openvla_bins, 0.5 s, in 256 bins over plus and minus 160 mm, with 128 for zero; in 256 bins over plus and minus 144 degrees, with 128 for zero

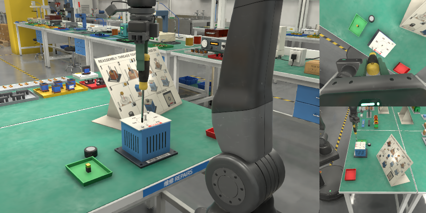R -49 -116 851, -1 94 33, 18 -32 93, 31. Base. Camera 469, 1 -95 -32

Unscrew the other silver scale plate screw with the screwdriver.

127 128 128 128 179 146 50 128 128 128
